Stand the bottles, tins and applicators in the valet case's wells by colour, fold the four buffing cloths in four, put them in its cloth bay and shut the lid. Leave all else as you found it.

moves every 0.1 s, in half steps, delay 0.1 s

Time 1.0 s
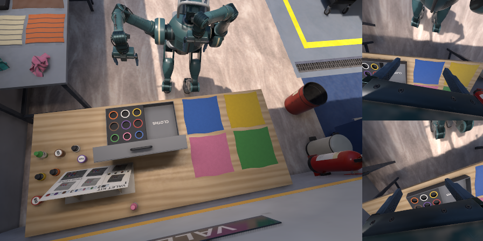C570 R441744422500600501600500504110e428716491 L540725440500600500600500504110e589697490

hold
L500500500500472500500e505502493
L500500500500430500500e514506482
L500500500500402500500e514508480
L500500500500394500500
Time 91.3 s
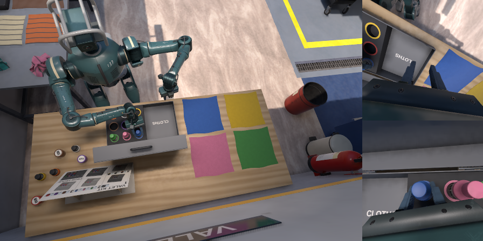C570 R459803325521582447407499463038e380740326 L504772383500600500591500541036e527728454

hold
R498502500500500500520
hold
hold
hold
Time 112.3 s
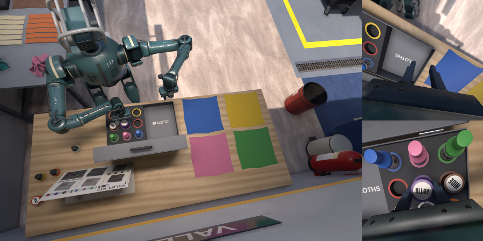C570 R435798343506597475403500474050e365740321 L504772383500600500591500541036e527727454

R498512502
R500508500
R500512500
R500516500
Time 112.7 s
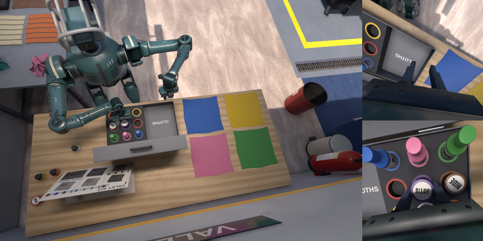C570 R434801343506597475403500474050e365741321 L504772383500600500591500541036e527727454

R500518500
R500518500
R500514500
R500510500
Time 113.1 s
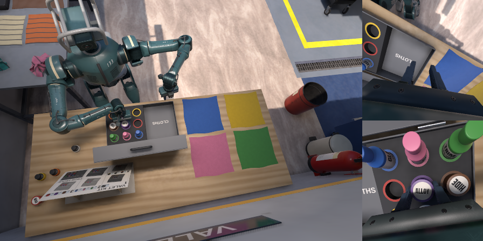C570 R434805343506597475403500474050e365743321 L504772383500600500591500541036e527727454

R500506500
hold
hold
R500502500500500500516
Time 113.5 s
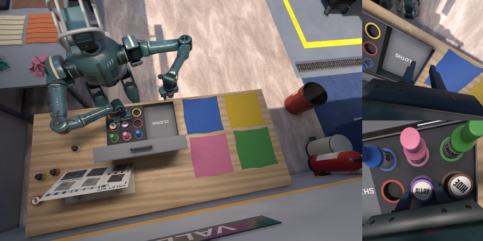C570 R434806343507597475403500474050e365744321 L504772383500600500591500541036e527727454

hold
hold
hold
hold
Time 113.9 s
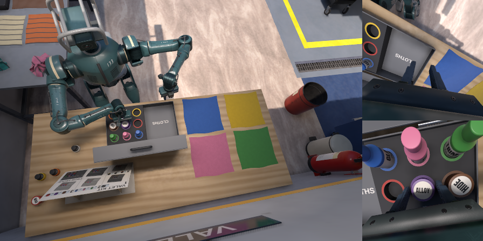C570 R435806343507597475403500474066e365744321 L504772383500600500591500541036e527727454

hold
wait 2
R498486500
R498470500
R494450501e494464497
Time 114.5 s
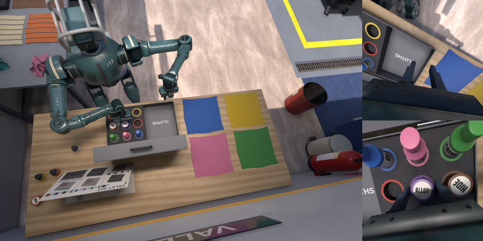C570 R434804343507597475403500474066e365742321 L504772383500600500591500541036e527727454

R486440498e487460495 Le500498502
R468442488500504500500
R449454478500506500504
R427466466498508500500
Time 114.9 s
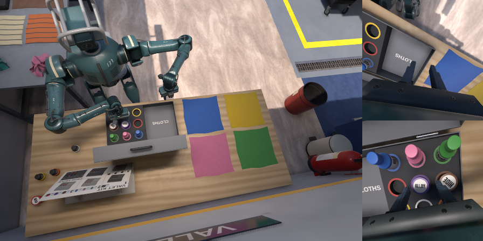C570 R429792342506596475403500475066e358735319 L504772383500600500591500541036e527727454

R413476460498508500500
R406482457498508500500
R406484455498508500500
R406486453498510500500
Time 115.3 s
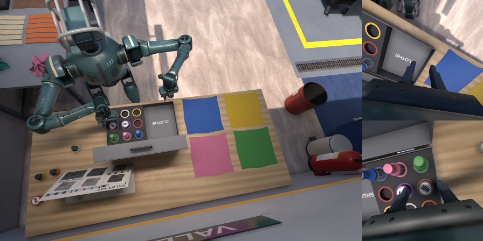C570 R411787333505596473402500481070e336734319 L504772383500600500591500541036e527727454

R405488451498510500500
R405490449496508500500
R407492447494508501500
R410494442494508501500e403502548
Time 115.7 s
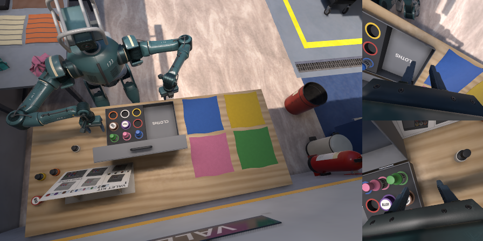C570 R391785323504595470401500487070e313734327 L504772383500600500591500541036e527727454

R412498440494508501500e414502553
R414500436492506501500e420504556
R414500436490506501500
R414498436490506501500
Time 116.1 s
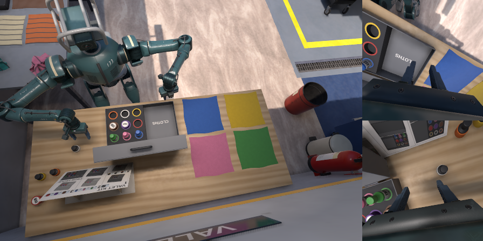C570 R373784310502594466400500492070e295735338 L504772383500600500591500541036e527727454

R414500436492508501500
R414500434492506499500
R416502436490506499500
R414500436490506501500
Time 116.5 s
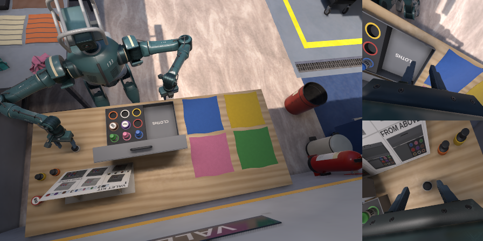C570 R355784296501592460400500497070e285738350 L504772383500600500591500541036e527727454

R416500436492506501500
R416500434492506501500
R414500436490508499500
R416500434490508499500
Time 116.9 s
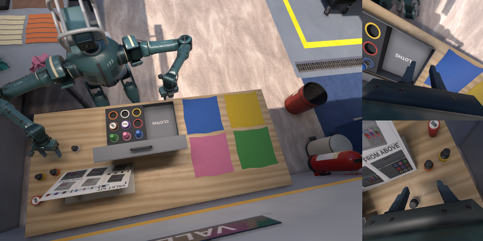C570 R337784282499589454400499501070e280738357 L504772383500600500591500541036e527727454

R419502433490506501500
R431506432492504501500
R444510432492504501500
R462514434494504501500
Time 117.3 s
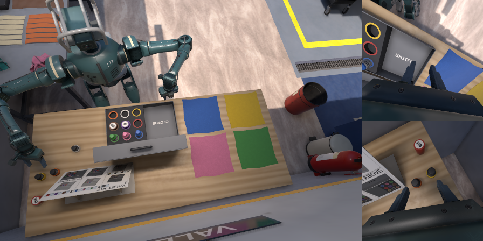C570 R321785268497586449400500505070e280739357 L504772383500600500591500541036e527727454

R476516434494502501500
R486520435e522498463
R494522434496500500500e527498458
R502524433494502501500e533500456
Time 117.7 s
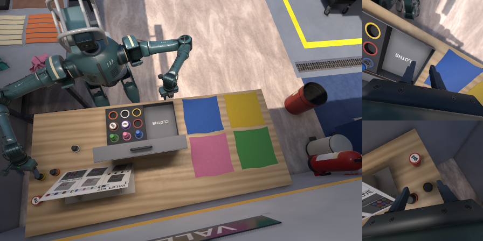C570 R316789254496584447400500507070e285739349 L504772383500600500591500541036e527726454

R504526435e537504453
R506524435496500500500e543504453
R508524435
R508526435496500500500
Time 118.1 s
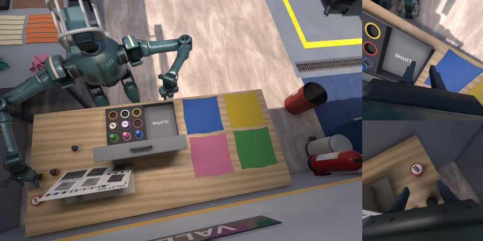C570 R316794240496583444400500507070e294740339 L504772383500600500591500541036e527727454

R507524439496500500500
R506518451496500500500
R504512469
R502506486
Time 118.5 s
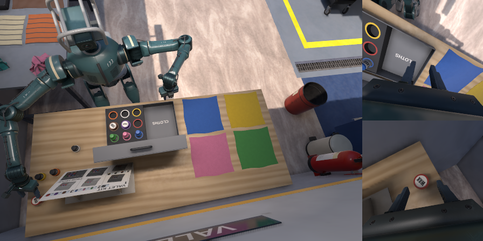C570 R318799228496582442400500507070e304742332 L504772383500600500591500541036e527727454

hold
hold
hold
R499510494
R501520488
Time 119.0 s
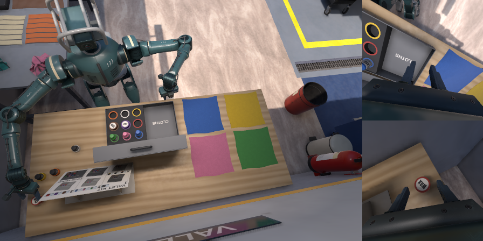C570 R318800227495581442400499507070e305743331 L504772383500600500591500541036e527727454

R504532481498500498500
R503540477
R502548482
R502548486
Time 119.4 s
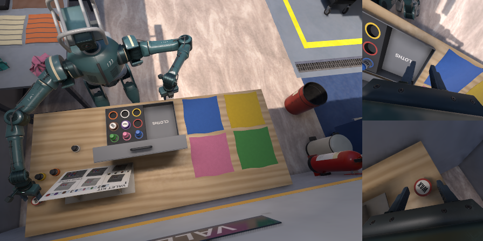C570 R318807223496581441400500507070e311748328 L504772383500600500591500541036e527727454

R501536492
R502524496
R500512498
hold
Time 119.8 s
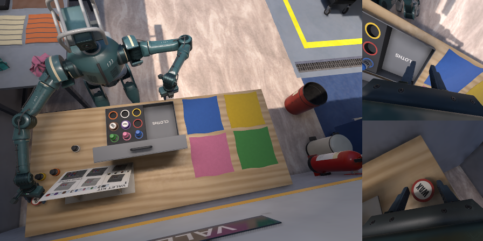C570 R319814222496581441400500507070e315751327 L504772383500600500591500541036e527727454

hold
R500500502500500500495
hold
R500500500500500500495
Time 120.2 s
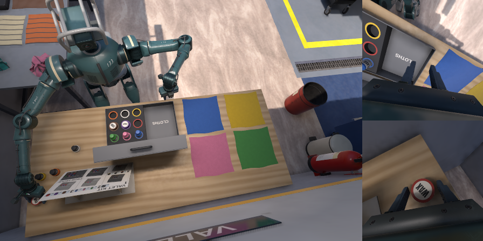C570 R319814222496581441400500507065e315751327 L504772383500600500591500541036e527727454

hold
R500500500500500500495
R500500500
R500500500500500500495
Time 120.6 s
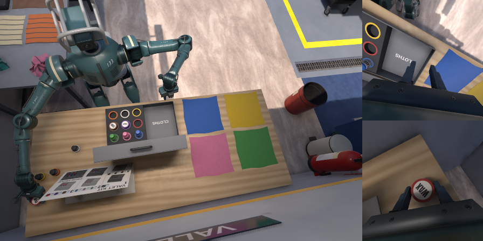C570 R319814222496581441400500507056e315751327 L504772383500600500591500541036e527727454

hold
R500500500500500500495
hold
R500500500500500500495
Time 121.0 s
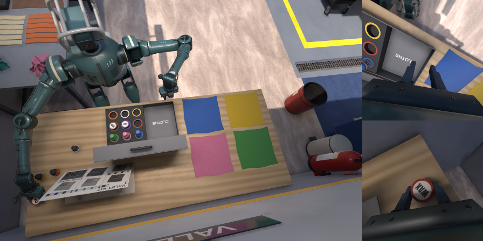C570 R319814222496581441400500507050e315751327 L504772383500600500591500541036e527727454

R500500500500500500504
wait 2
R500486500
R502470502
R501450506
R501438512500498500500
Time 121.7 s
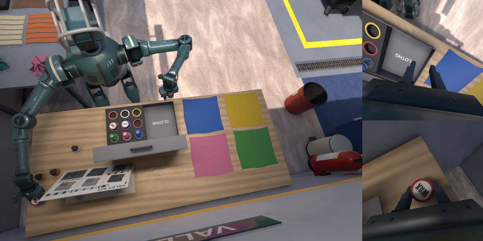C570 R319810222496581441400500507050e312748328 L504772383500600500591500541036e527727454

R501438524e454460522
R499442540500496500500
R495450563500494500500
R494456581500494500500
